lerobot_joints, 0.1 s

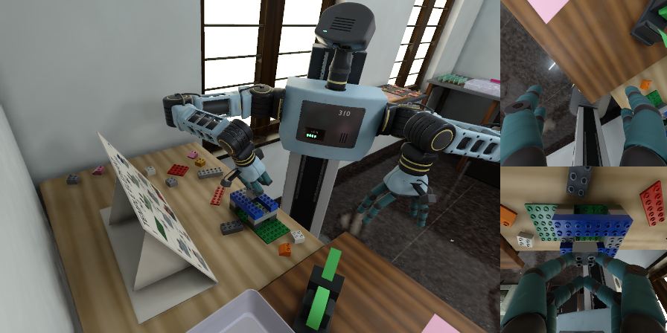R joints 78 66 -73 121 -62 97 7, 319 -189 128, -40 27 -88, -62 -78 4, 25, tips 19 -19 130, 19 22 131, -19 5 126, -19 -5 126. L joints 100 45 -83 108 -78 102 -14, 431 150 191, -1 0 -100, 19 -98 0, 112, tips 19 66 131, 19 -66 131, -19 -66 131, -19 66 131. Torso joints 555. Base. Camera 1007 -123 624, -84 -12 -53, -19 98 8
{"right_j1.pos": 77.9, "right_j2.pos": 66.4, "right_j3.pos": -73.0, "right_j4.pos": 121.3, "right_j5.pos": -62.4, "right_j6.pos": 97.2, "right_j7.pos": 6.6, "right_grip.pos": 22, "right_thumb_x.pos": 18.6, "right_thumb_y.pos": -18.6, "right_thumb_z.pos": 130.3, "right_index_x.pos": 18.6, "right_index_y.pos": 22.2, "right_index_z.pos": 131.3, "right_middle_x.pos": -18.6, "right_middle_y.pos": 5.2, "right_middle_z.pos": 125.8, "right_ring_x.pos": -18.6, "right_ring_y.pos": -5.1, "right_ring_z.pos": 125.6, "left_j1.pos": 100.5, "left_j2.pos": 44.6, "left_j3.pos": -82.7, "left_j4.pos": 108.3, "left_j5.pos": -78.0, "left_j6.pos": 101.6, "left_j7.pos": -13.6, "left_grip.pos": 100, "left_thumb_x.pos": 18.5, "left_thumb_y.pos": 66.1, "left_thumb_z.pos": 131.0, "left_index_x.pos": 18.6, "left_index_y.pos": -66.1, "left_index_z.pos": 131.0, "left_middle_x.pos": -18.6, "left_middle_y.pos": -66.1, "left_middle_z.pos": 131.0, "left_ring_x.pos": -18.6, "left_ring_y.pos": 66.1, "left_ring_z.pos": 131.0, "t1.pos": 555.1, "forward.pos": 0.0, "left.pos": 0.0, "turn_left.pos": 0.0}

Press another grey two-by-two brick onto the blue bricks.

{"right_j1.pos": 77.5, "right_j2.pos": 60.1, "right_j3.pos": -75.5, "right_j4.pos": 120.3, "right_j5.pos": -64.8, "right_j6.pos": 92.8, "right_j7.pos": 11.0, "right_grip.pos": 9, "right_thumb_x.pos": 17.9, "right_thumb_y.pos": 6.6, "right_thumb_z.pos": 119.2, "right_index_x.pos": 20.6, "right_index_y.pos": -17.8, "right_index_z.pos": 108.3, "right_middle_x.pos": -18.6, "right_middle_y.pos": -14.7, "right_middle_z.pos": 113.4, "right_ring_x.pos": -18.6, "right_ring_y.pos": 14.7, "right_ring_z.pos": 113.3, "left_j1.pos": 100.6, "left_j2.pos": 44.5, "left_j3.pos": -82.6, "left_j4.pos": 108.3, "left_j5.pos": -77.9, "left_j6.pos": 101.7, "left_j7.pos": -13.5, "left_grip.pos": 100, "left_thumb_x.pos": 18.5, "left_thumb_y.pos": 66.1, "left_thumb_z.pos": 131.0, "left_index_x.pos": 18.6, "left_index_y.pos": -66.1, "left_index_z.pos": 131.0, "left_middle_x.pos": -18.6, "left_middle_y.pos": -66.1, "left_middle_z.pos": 131.0, "left_ring_x.pos": -18.6, "left_ring_y.pos": 66.1, "left_ring_z.pos": 131.0, "t1.pos": 554.0, "forward.pos": 0.0, "left.pos": 0.0, "turn_left.pos": 0.0}
